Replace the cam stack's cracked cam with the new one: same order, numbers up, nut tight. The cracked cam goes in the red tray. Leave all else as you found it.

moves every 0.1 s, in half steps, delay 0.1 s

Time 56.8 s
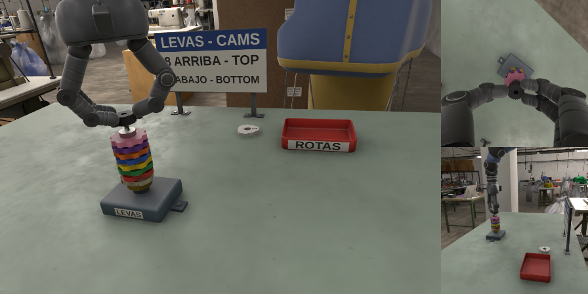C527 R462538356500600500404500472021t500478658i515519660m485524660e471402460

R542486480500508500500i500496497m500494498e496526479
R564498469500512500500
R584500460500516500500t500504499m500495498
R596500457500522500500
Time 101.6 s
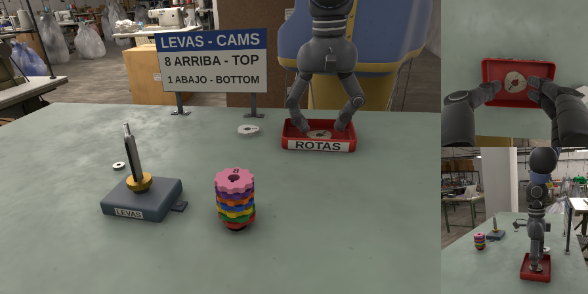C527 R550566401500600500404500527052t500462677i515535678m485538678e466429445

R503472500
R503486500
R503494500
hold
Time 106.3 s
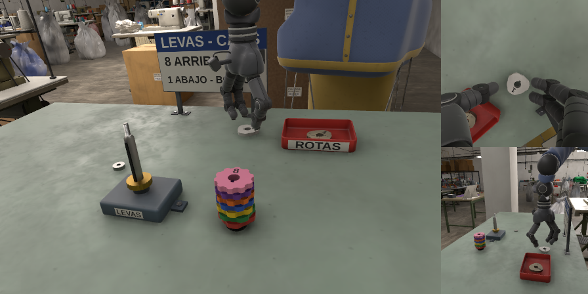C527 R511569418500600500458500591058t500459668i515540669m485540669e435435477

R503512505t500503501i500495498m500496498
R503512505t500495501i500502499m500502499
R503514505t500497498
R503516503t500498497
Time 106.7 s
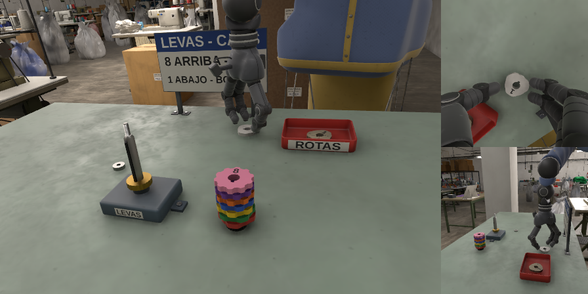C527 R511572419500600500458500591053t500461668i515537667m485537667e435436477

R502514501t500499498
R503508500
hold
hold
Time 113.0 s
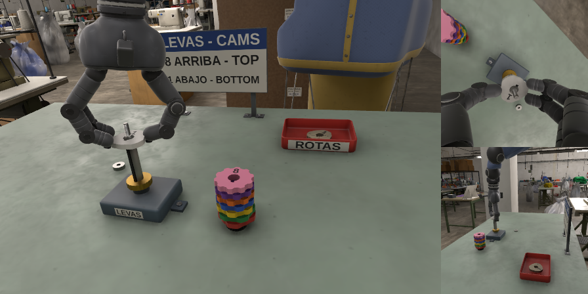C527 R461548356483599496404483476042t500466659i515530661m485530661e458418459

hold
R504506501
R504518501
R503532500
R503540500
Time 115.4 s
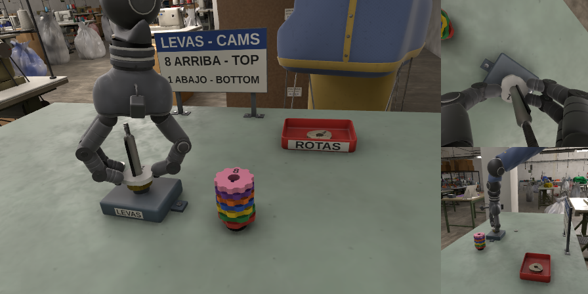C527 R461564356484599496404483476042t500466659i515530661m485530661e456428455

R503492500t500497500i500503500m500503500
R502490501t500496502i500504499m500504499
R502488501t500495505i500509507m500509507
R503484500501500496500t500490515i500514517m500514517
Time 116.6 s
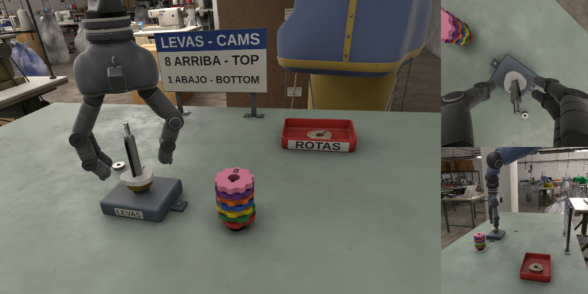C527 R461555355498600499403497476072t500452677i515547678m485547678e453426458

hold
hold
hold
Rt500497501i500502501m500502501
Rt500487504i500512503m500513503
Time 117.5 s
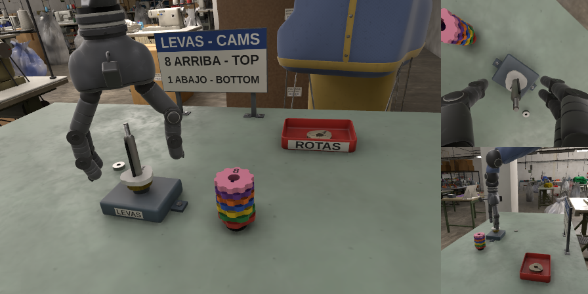C527 R462554355500600500403500476118t500429681i515568682m485569682e453426459

Rt500489496
Rm500503499
Rt500496499
R502492501t500508500i500492500m500491500
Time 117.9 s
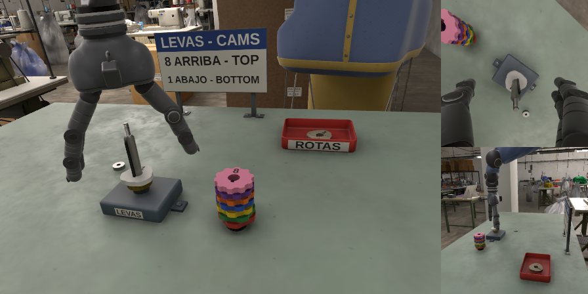C527 R462554355500600500403500476152t500409677i515590678m485590678e453426459

R502482501t500513500i500488500m500488500
R504464501i500489500m500488500
R504442501t500509499i500490499m500489499
R506428499t500507500i500489500m500489500
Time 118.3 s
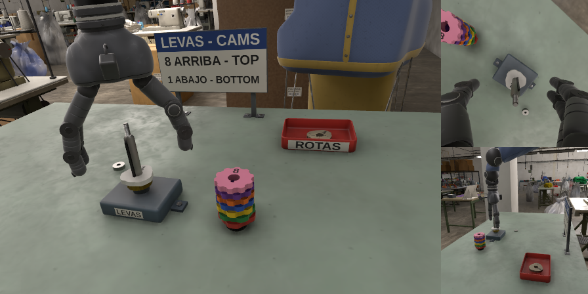C527 R462551355500600500403500476137t500419677i515579679m485579678e454424460

R507426498t500507500i500489500m500489500
R515436494502502501500t500507500i500489500m500488500
R531448487502506501500t500507500i500489500m500488500
R548464479500516500500t500507500i500489500m500488500
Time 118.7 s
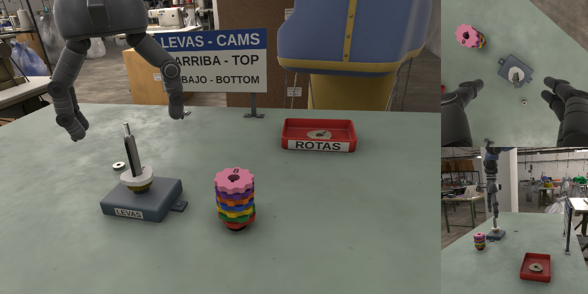C527 R463536355500600500403500476116t500428677i515567678m485566678e457416462

R559480475500528500500t500508500i500489500m500488500
R571494470500540500500t500508500i500489500m500488500
R582498466500552500500t500509500i500488500m500488500e532520454
R586498464500560500500t500509500i500490500m500495500e533524452
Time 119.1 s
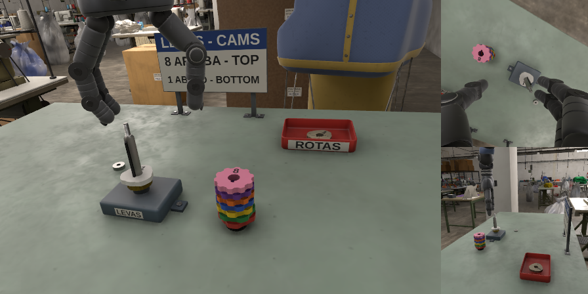C527 R474532349500600500400500496094t500437677i515554678m485551678e462416457

R587500465500562500500t500510500i500495500m500496500
R578512468500560500500t500509500i500496500m500498500
R569530471500556500500t500510500i500498500
R556548478500546500500t500506499i500493499m500493499
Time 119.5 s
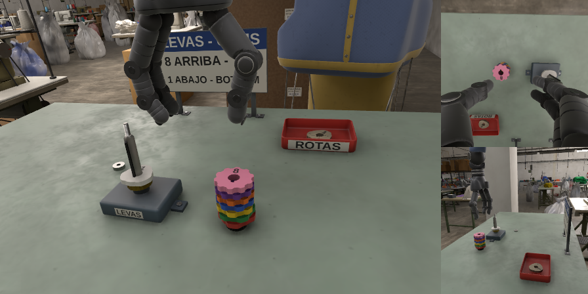C527 R492533342500600500408500539075t500448677i515545678m485545678e468421447

R535558485500536500500t500502500i500499500m500499500
R519554492500522500500t500506499i500496499m500495499
R511540499t500502500i500502500m500503500
R507520501497502500500i500502500
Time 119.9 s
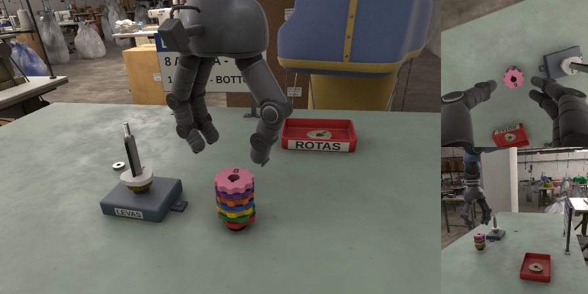C527 R499544338500600501422499563065t500454676i515541678m485541678e470431440

R503506503
R502498501500500500500
hold
hold
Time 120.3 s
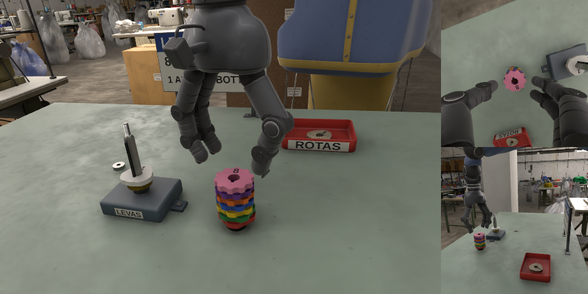C527 R500547338500600500423500564065t500456676i515543678m485543678e469433440

R504506501500498500500m500500501
R506516499500496500500
R506534499500492500500m500499500
R504548498500492500500
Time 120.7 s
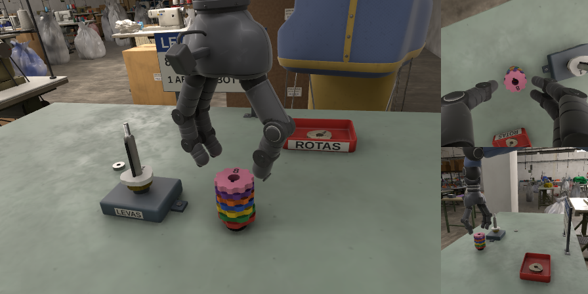C527 R500549338500600500422500562065t500456676i515543678m485544678e469434439

R503560500
R502562501499498502500
R503556503
R503546503
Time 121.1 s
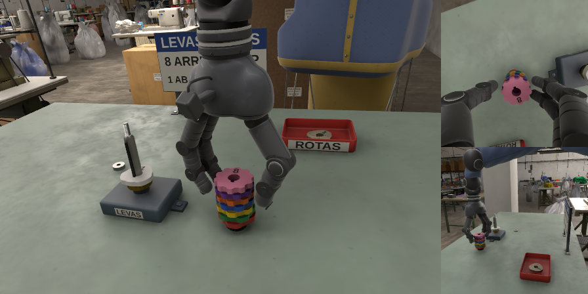C527 R500561338500600501420500559065t500456676i515543678m485543678e468441437

R502532501
R502520501
R503508500
hold
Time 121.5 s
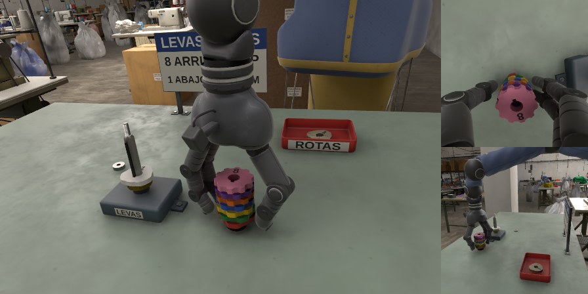C527 R500570338500600500419500559065t500456676i515543678m485543678e468446436

hold
hold
Rt500505500i500495500m500495500
R503500500
hold
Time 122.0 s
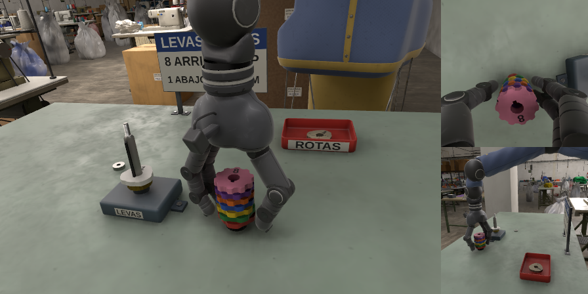C527 R500570338500600500419500559061t500457676i515541678m485541678e468446436

Rt500505500i500495500m500495500
Rt500505500i500495500m500495500
Ri500495500m500495500
Rt500505500i500495500m500495500
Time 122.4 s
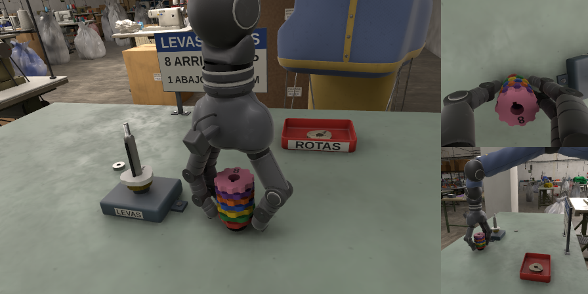C527 R501570338500600500419500559050t500463676i515536678m485535678e468447436

Rt500505500i500495500m500495500
Rt500500501i500499500m500500501
Rt500503499i500497499m500498499
Rt500507498i500495499m500495499
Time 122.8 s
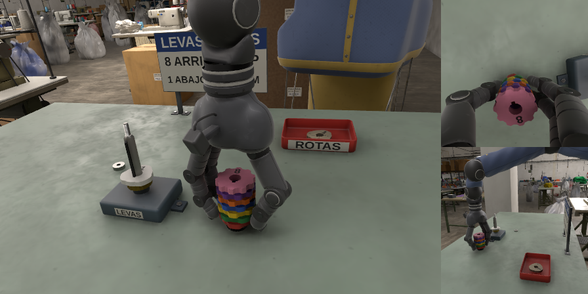C527 R501570338500600500419500559047t500464677i515534678m485533679e468446436

Rt500510497i500492498m500492498
R502488501
R502476501t500510497i500492498m500492498
R503456500
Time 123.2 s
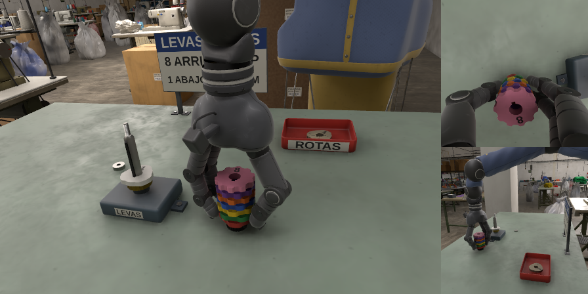C527 R500569338500600500419500559044t500466676i515533678m485532678e468446436

R504436501
R503416503t500510498
R500404503
R489402507e510446516
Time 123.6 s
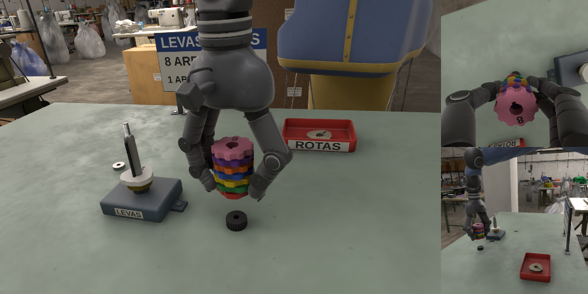C527 R500555338500600500419500559044t500466676i515533678m485532678e468439438

R478404511501502498500e505448522
R459416519501504498500
R442430528e490452535
R427450533502502501500e487450541
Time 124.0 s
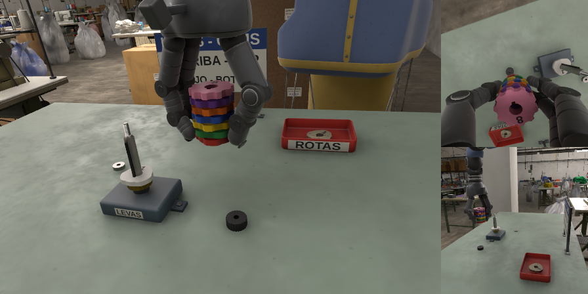C527 R494537341500600500421500561044t500466676i515533678m485532678e468427445

R419466537502504501500e477468541
R413484541e465490541
R415494539e461500538
R426498535e466502532
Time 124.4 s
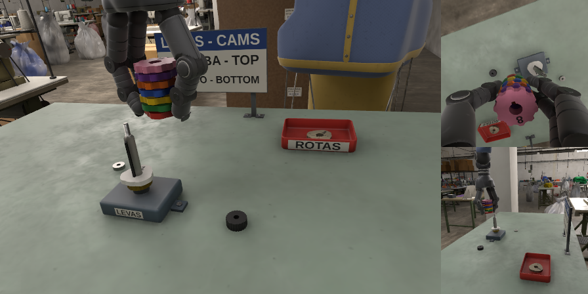C527 R475531349500600500422500562044t500466676i515533678m485532678e462419455

R440496526502502501500
R458502520
R472508516
R484514510499500502500
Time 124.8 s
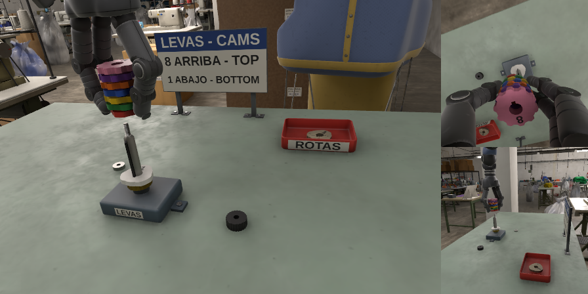C527 R463532354500600501422500563044t500466676i515533678m485532678e456419461

R493516505
R500510503
hold
hold
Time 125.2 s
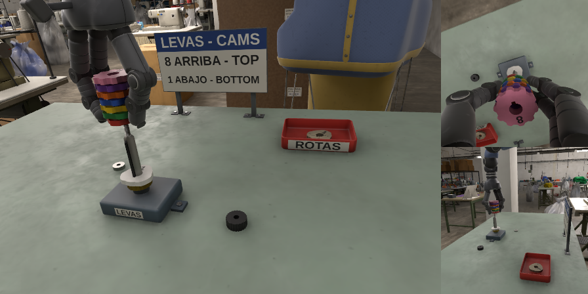C527 R461535355500600500422500563044t500466676i515533678m485532678e453421462

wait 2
R503506500500498500500
R502516501
R502524501
R503526503
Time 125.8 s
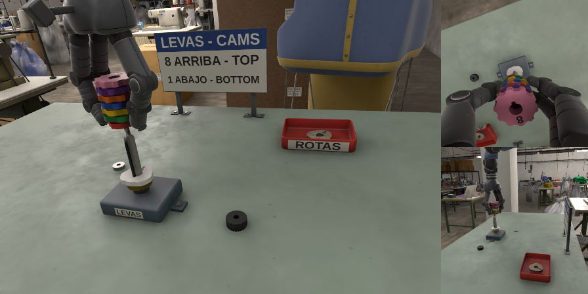C527 R461537355500600500422500562044t500466676i515533678m485532678e453422462

R504522501
R504516501
R503512500
R504514501
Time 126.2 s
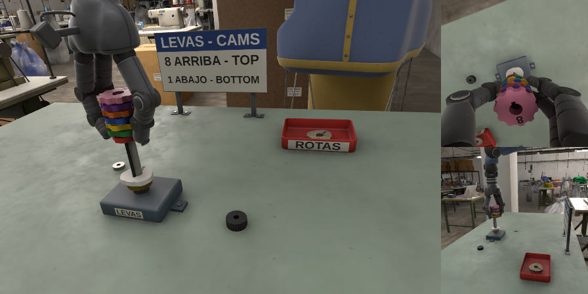C527 R461542355500600500422500562044t500466676i515533678m485532678e452425461

R504516501
R504516501
R504514501
R504514501
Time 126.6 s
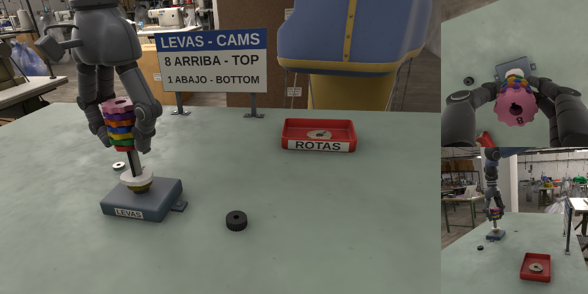C527 R461546355500600500422500562044t500466676i515533678m485532678e451427461

R504514501
R504514501
R504514501
R504514501
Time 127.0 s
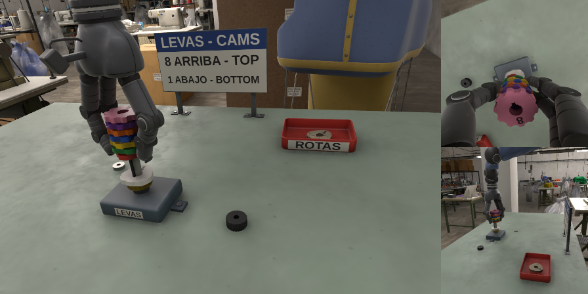C527 R461550355500600500422500562044t500466676i515533678m485532678e450429460

R504514501
R504516501
R504516501
R504514501
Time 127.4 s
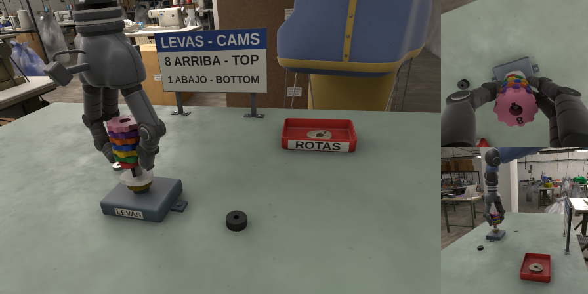C527 R461553355500600500422500562044t500466676i515533678m485532678e450431459

R504514501
R504514501
R504514501
R504512501
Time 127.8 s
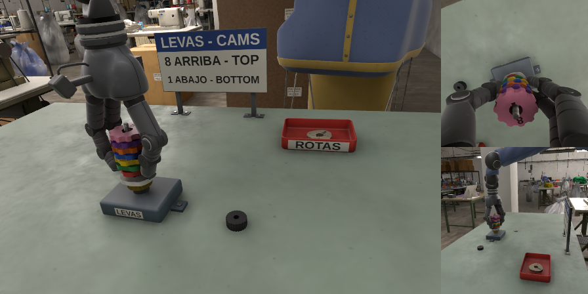C527 R461557355500600500422500562044t500466676i515533678m485532678e449433459

hold
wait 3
R504500501t500509498i500493499
Rt500500502i500501502m500501502
Rt500478506i500516504m500517504
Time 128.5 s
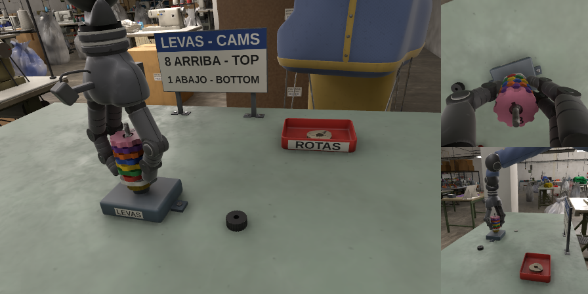C527 R461559355500600500422500562044t500466676i515533678m485532678e449435458

Rt500455504i500537505m500540504
Rt500447499i500550500m500546501
Rt500461495i500543496m500537497
Rt500482495m500520496
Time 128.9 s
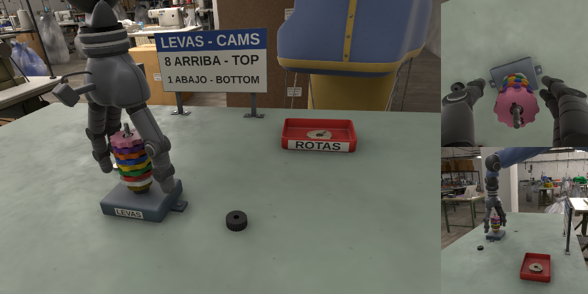C527 R461559355500600500422500562130t500420681i515574683m485572683e449435458

Rt500492497m500514497
Rt500496498m500509498
R503494500t500502499i500497499m500498498
R503486500t500512500i500489500m500489500
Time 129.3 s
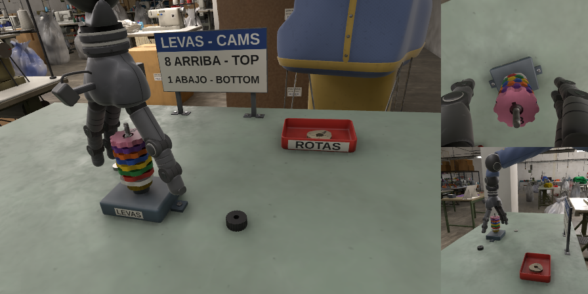C527 R461559355500600500422500562152t500408677i515590678m485590679e449435458

R504472501t500512500m500490499
R503450503t500511499i500489499m500490499
R502432501t500508499i500490499m500490499e515464507
R502420501t500507500i500489500m500489500
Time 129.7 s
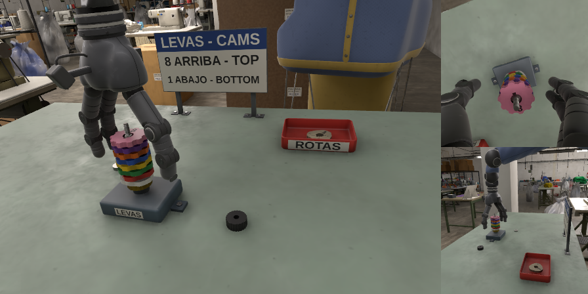C527 R461552355500600500422500562132t500422677i515576678m485576678e449432459

R504418501t500506500i500488500m500488500
R502422501t500506500i500488500m500487500
R497434507t500507500i500488500m500488500
R487448523t500508500i500488500m500488500
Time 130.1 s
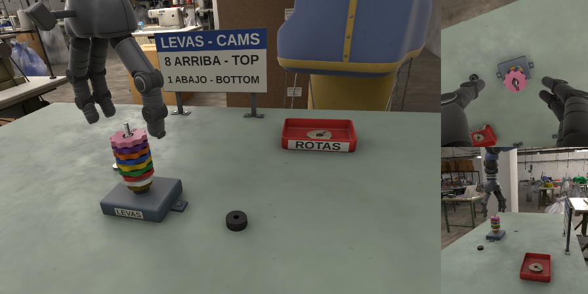C527 R461536356500600500422500562109t500430677i515562678m485561678e453422462

R479462539t500508500i500488500m500488500
R470478553t500509500i500488498m500488497
R464492561t500509500i500488492m500488491
R459498567t500510500i500488487m500487485
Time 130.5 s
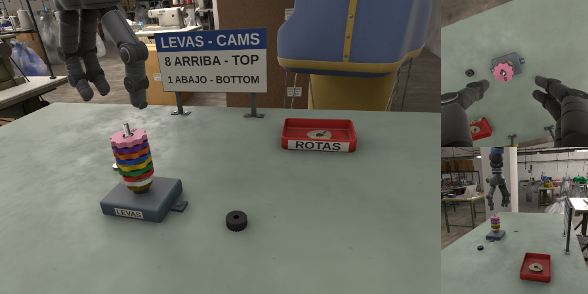C527 R455529364500600500422500562085t500440677i515548677m485547676e449417471

R456502570t500510500i500487484m500488485
R459508570t500510497i500489489m500489490e465502556
R463520565t500512490i500489494m500490496
R469536555t500512485i500491498m500494499
